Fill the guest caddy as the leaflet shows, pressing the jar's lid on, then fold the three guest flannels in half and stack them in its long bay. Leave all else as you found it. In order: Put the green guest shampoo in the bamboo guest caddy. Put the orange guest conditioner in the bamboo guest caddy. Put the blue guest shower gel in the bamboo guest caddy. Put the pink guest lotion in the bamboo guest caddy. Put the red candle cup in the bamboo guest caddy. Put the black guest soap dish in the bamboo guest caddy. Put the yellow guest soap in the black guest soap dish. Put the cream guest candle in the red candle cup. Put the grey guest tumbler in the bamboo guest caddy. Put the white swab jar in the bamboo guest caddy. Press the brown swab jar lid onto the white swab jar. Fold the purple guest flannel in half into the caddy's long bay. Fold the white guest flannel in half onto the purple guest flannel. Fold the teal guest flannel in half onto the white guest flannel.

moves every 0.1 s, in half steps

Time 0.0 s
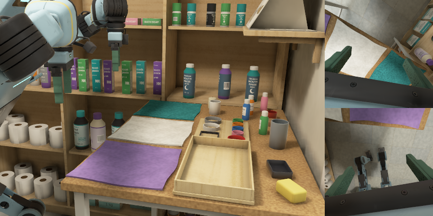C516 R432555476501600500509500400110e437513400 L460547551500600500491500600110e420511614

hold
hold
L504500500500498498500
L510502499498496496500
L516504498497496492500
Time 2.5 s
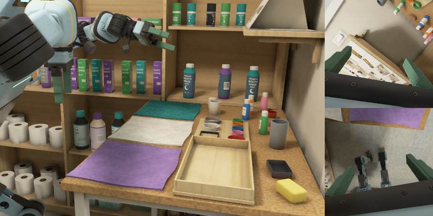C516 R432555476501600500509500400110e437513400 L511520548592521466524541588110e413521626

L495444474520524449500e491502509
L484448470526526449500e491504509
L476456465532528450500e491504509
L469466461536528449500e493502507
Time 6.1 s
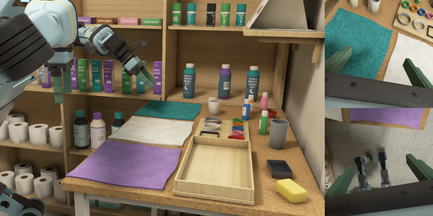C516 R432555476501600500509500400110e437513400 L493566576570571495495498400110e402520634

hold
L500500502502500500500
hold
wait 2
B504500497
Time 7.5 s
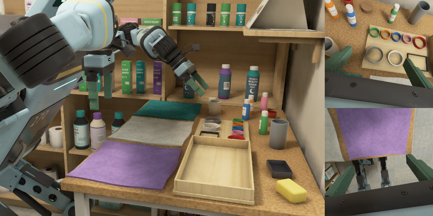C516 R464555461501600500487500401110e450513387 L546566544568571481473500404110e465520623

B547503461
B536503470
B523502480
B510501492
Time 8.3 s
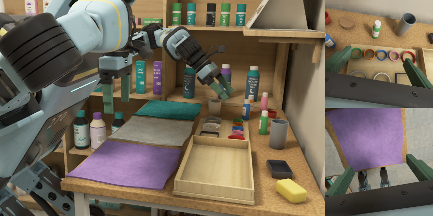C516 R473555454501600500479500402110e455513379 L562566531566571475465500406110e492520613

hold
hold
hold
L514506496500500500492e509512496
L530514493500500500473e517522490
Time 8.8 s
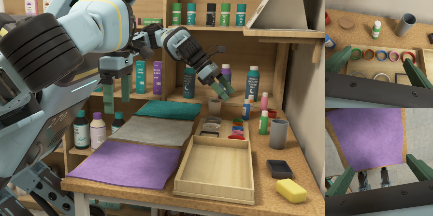C516 R473555454501600500479500402110e455513379 L563566530566571475465500406105e493521613

L549526491
L564532487500500500472
L574536484
L576540483499502498483
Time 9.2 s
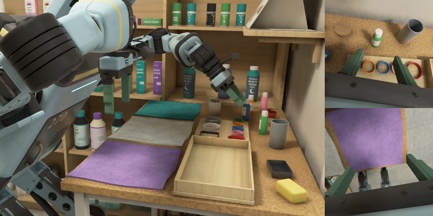C516 R474555454501600500479500402110e455513379 L576573528566571476465500406062e500525606

L573546482e534522454
L569548482e532520453
L556546484e527520457
L544540485
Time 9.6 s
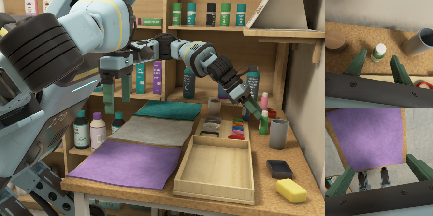C516 R474555454501600500479500402110e455513379 L590583524566571475464500407052e506530597

L530530489
L518518492
L507508497
hold
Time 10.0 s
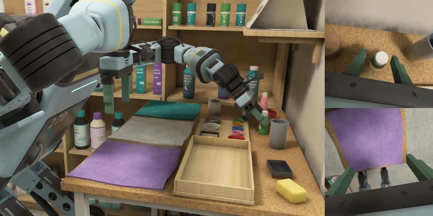C516 R474555454501600500479500402110e455513379 L595588522566571475464500407052e509533593

hold
hold
L500500500500500500495
hold
L500500500500500500495
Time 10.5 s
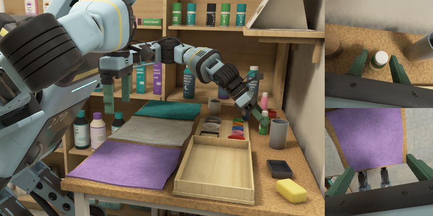C516 R474555454501600500479500402110e455513379 L595588522566571475464500407047e508533593

hold
L500500500500500500495
hold
L500500500500500500495
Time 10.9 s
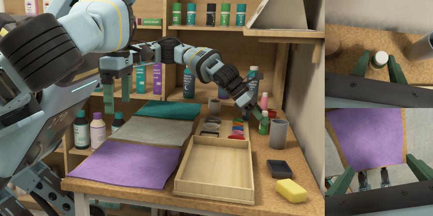C516 R474555454501600500479500402110e455513379 L595588522566571475464500407038e508533593

hold
L500500500500500500495
hold
L500500500500500500495
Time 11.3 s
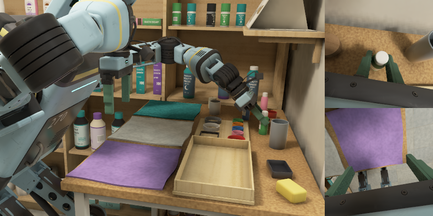C516 R474555454501600500479500402110e455513379 L595588523566571475464500407029e508533593

hold
hold
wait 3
L500484500
L498468501
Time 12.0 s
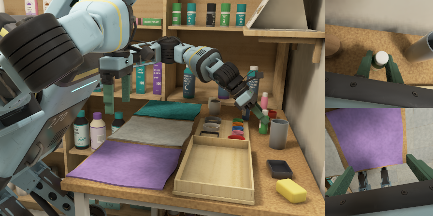C516 R474555454501600500479500402110e455513379 L595586523566571475464500407028e508532593

L492448506
L483440516500498500500
L468452536500496500500e474472540
L453476556500492500500
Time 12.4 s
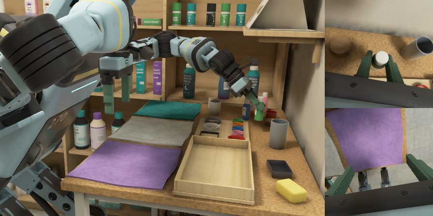C516 R474555454501600500479500402110e455513379 L589576528567570476466500406028e505527598

L444490567501490502500
L444496567499492503500
L453504556498494501500
L464508542500494500500
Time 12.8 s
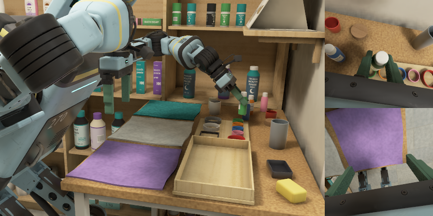C516 R473555454501600500479500402110e455513379 L578575541568570480472499404028e496528612

L480514524
L493518510
L498514501e500500500
Le501494497
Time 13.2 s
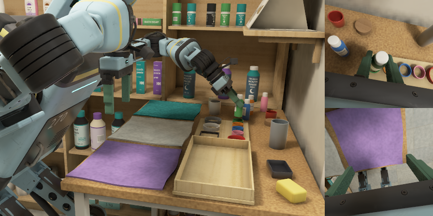C516 R474555454501600500479500402110e455513379 L577578543568571481473500404028e494529615

hold
hold
L500502500
L503504501
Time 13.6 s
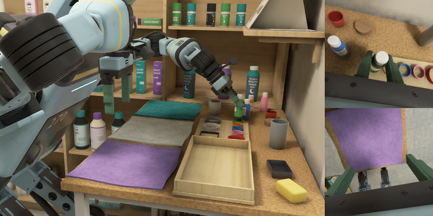C516 R474555454501600500479500402110e455513379 L577578543568571481473500404028e494529615

L501508502
L500510500
L500510500
L500510500
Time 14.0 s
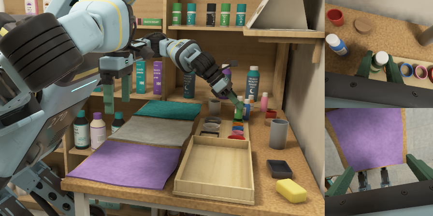C516 R474555454501600500479500402110e455513379 L577580543568571481473500404028e494529615

L500510500
L500510500
L500510500
L500510500
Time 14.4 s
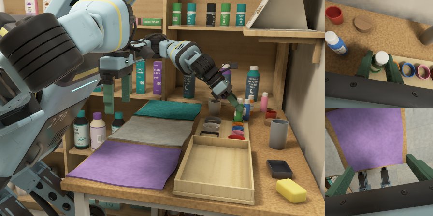C516 R474555454501600500479500402110e455513379 L577582543568571481473500404028e495530615

L500510500
L500510500
L500510500
L500510500
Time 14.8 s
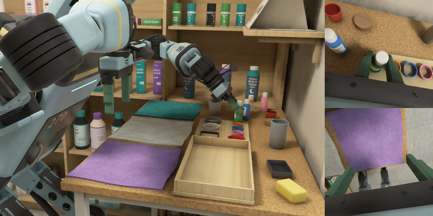C516 R474555454501600500479500402110e455513379 L577585543568571481473500404028e495531615

L500510500
L500510500
L500500500
hold
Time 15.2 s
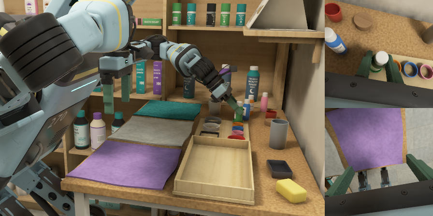C516 R474555454501600500479500402110e455513379 L577585543568571481473500404028e495532615

hold
hold
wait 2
L498500501500500500510
L498500501500500500507
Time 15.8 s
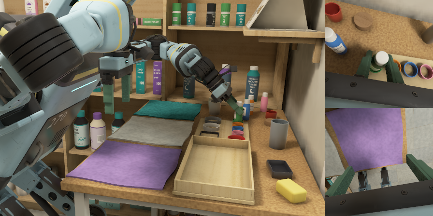C516 R474555454501600500479500402110e455513379 L577585543568571481473500404035e495532615

hold
hold
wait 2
L490488502
L478474505
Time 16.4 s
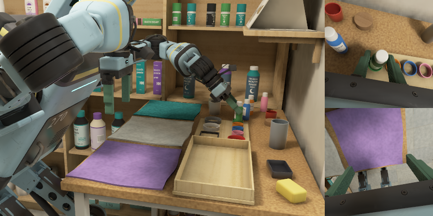C516 R474555454501600500479500402110e455513379 L575583543568571481473500404035e494532616

L463456510
L456446520500498500503
L474450545500490500500
L499464571500484500504e467494528
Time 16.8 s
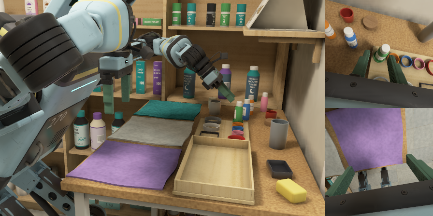C516 R473555454501600500479500402110e455513379 L569573550569571484478500403042e488530622

L522484584500480500500e473500523
L538494590500478500503e481508517
L545500590501476502500e488508512
L544502588500478500503e491506509
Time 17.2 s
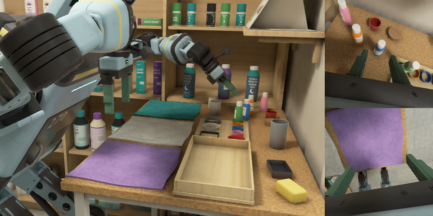C516 R474555454501600500479500402110e455513379 L577572569570571495494500400048e483531626

L549508581500480500500
L556522571500482500500
L562542545502488499500
L564558521
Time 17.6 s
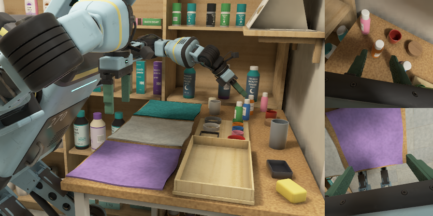C516 R474555454501600500479500402110e455513379 L589578582570571503504500400048e485533625

L557558505
L547548501
L532532499
L520520500e515502485
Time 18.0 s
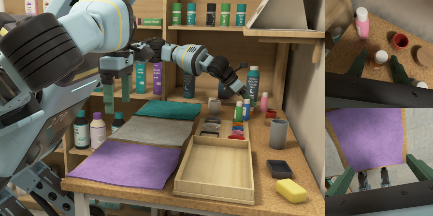C516 R474555454501600500479500402110e455513379 L597587583571571503504501400048e492535619

L509508500e507498492
L504502498e503498497
Le498500501
hold
L500500500498500501495
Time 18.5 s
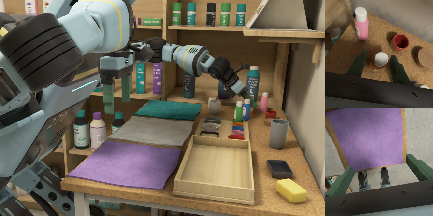C516 R474555454501600500479500402110e455513379 L598588583571571503504501400048e493535618

hold
L500500500500500500495
hold
L500500500500500500495
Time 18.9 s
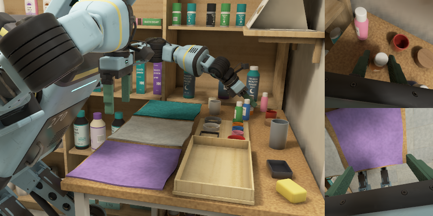C516 R474555454501600500479500402110e455513379 L598588583571571503504500400038e493535618

hold
L500500500500500500495
hold
L500500500500500500495
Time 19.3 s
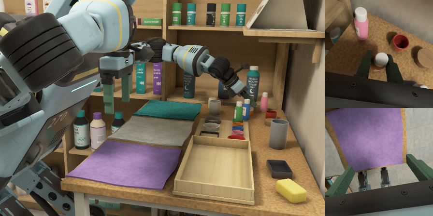C516 R474555454501600500479500402110e455513379 L598588583571571503504500400029e493535618

hold
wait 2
L494486501
L485468500
L473444499
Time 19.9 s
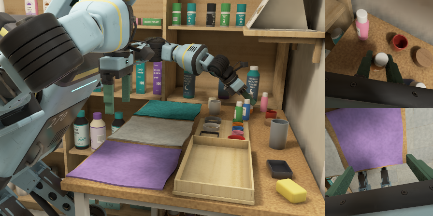C516 R474555454501600500479500402110e455513379 L597585583571571503504500400028e492534619

L464428494502500499500
L453428477502502499500e477476517
L444440459501504502500e478476514
L440450444498506501500e483488512
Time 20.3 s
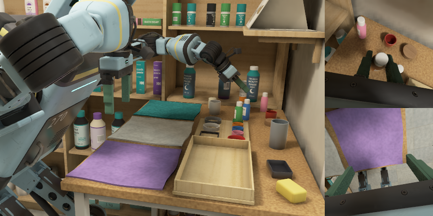C516 R474555454501600500479500402110e455513379 L587570578571570502503501400028e487530623

L439460437498506501500e494498505
L446470428500508500500e501492497
L453478416501510502500
L465486406501514502500
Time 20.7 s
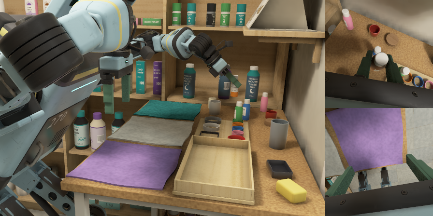C516 R474555454501600500479500402110e455513379 L576563563571570498497500400028e487528622

L472494403500516500500
L477500401500516500500
L483506404500516500500e535484456
L504526415498516501500e536490453
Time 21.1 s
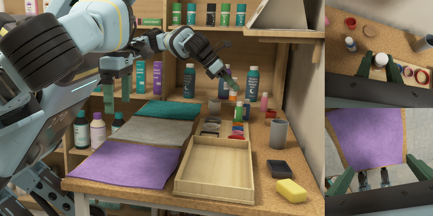C516 R474555454501600500479500402110e455513379 L571563542570571490486500401028e494525614

L520546432498516501500
L521562458500510500500
L512560482
L505544496
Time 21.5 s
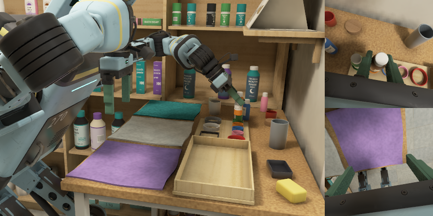C516 R474555454501600500479500402110e455513379 L574574532569571485478500402028e500528608

L502528499
L500512500
L500506500
hold
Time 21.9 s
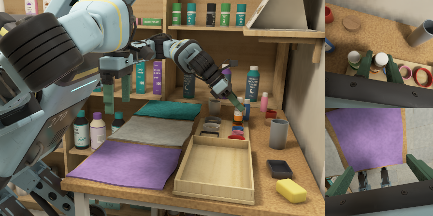C516 R474555454501600500479500402110e455513379 L575578532569571485478500402028e500530607

hold
hold
L500504500
L500508500
L500510500
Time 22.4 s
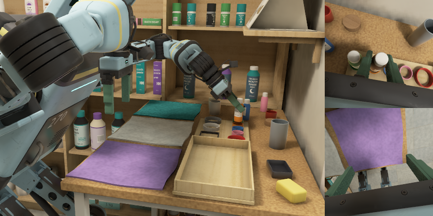C516 R474555454501600500479500402110e455513379 L575579532569571485478500402028e500531607

L500510500498502501500
L500510500
L501510502500500500500
L500510500
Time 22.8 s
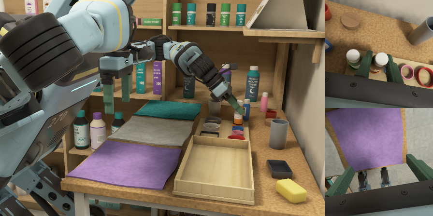C516 R474555454501600500479500402110e455513379 L575581532569571484478500403028e500532608

L500512500e501498497
L500510500
L500508500
L500508500
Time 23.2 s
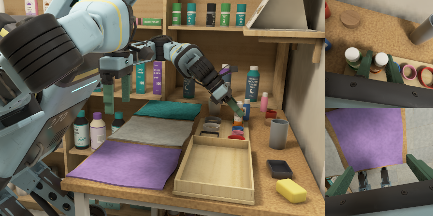C516 R474555454501600500479500402110e455513379 L575583532569571484478500403028e501532607

L500512500
L500512500
L498510501
L500500500
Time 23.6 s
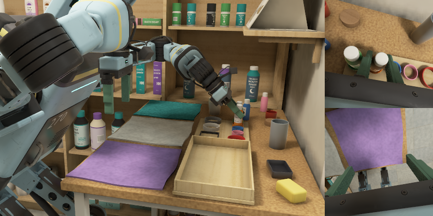C516 R473555454501600500479500402110e455513379 L575585532570570484478500403028e501533607

hold
L500500500
hold
hold
hold
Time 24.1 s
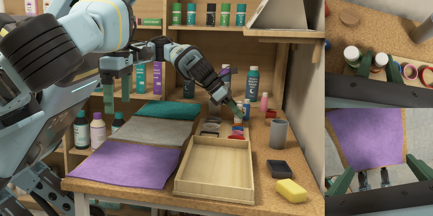C516 R474555454501600500479500402110e455513379 L575585532569571484478500403028e501533607

L500500500500500500510
L500500500500500500506
hold
hold
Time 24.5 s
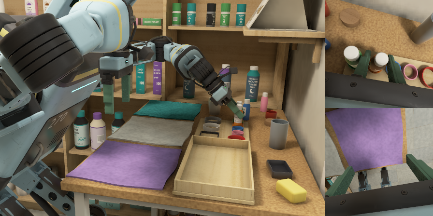C516 R474555454501600500479500402110e455513379 L575585532569571484478500403034e501533607

hold
hold
L488488503
L475472507
L457452511
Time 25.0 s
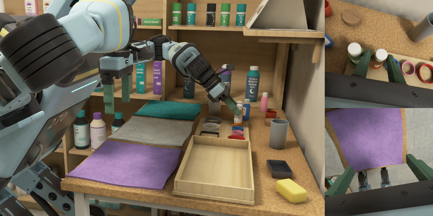C516 R474555454501600500479500402110e455513379 L571581533569571484478500403034e499532609

L450442520500498500504
L464448547500496500500
L492466576500492500505e456496548
L516486594500488500500e457504546
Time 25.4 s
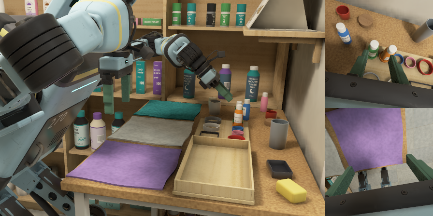C516 R473555454501600500479500402110e455513379 L566571544570570487482500402043e492530618

L531498598500486500505e463512539
L541510596500486500500e470518531
L549522585500488500500e480514520
L561542554500492500500e507514497
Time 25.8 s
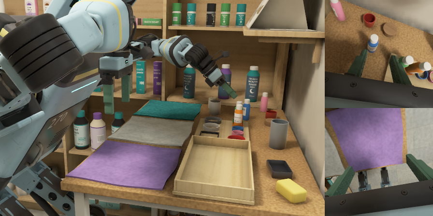C516 R473555454501600500479500402110e455513379 L575574564571570493491499400048e485532625

L569558522
L565560504
L552550499
L536534497
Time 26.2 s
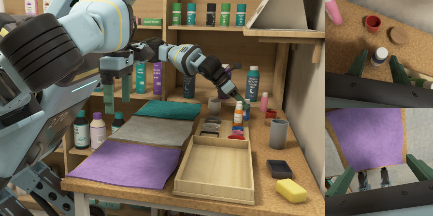C516 R474555454501600500479500402110e455513379 L587586565570571494492500400048e491536620

L521522497
L510510498
hold
hold
hold
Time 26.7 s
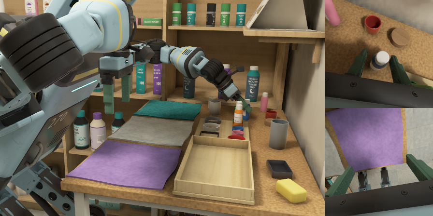C516 R474555454501600500479500402110e455513379 L589588565571570494492500400048e493537618

L499500498500500500495
hold
L500500500500500500495
hold
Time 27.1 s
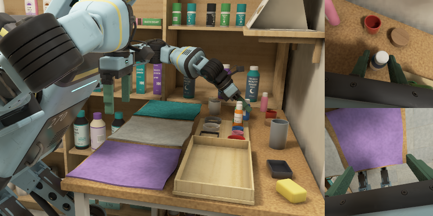C516 R474555454501600500479500402110e455513379 L589588565571570494492500400039e493537618

L500500500500500500495
hold
L500500500500500500495
hold
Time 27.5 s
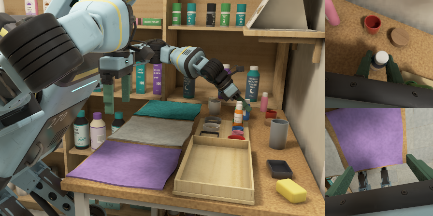C516 R474555454501600500479500402110e455513379 L589588565571570494492500400029e493537618

L500500500500500500495
hold
L500500500500500500495
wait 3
L496484500
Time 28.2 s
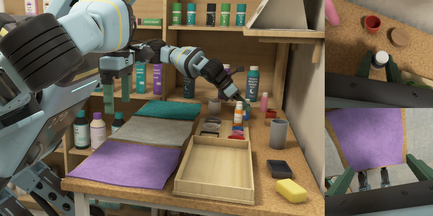C516 R474555454501600500479500402110e455513379 L589588565571571494492500400028e493537618

L489464500
L479440498
L469424494e482472513
L458420479501500502500e485466507
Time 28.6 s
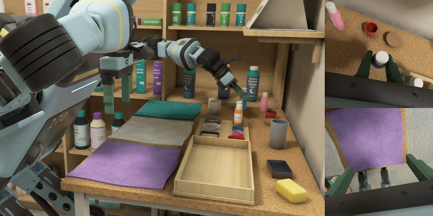C516 R474555454501600500479500402110e455513379 L584574564571570494492500400028e490533620

L449428464e493468499
L448440442e502470490
L452456427500504500500e513472479
L463476412501508502500e526474464
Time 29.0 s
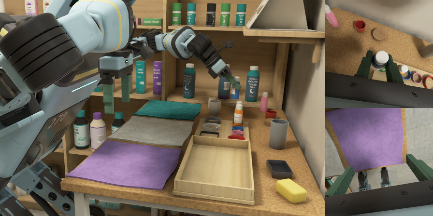C516 R474555454501600500479500402110e455513380 L574563551570571493490500400028e490527619

L472488403501510502500e534478454
L476498399500510500500e537478446
L482506401500510500500
L497524411500512500500
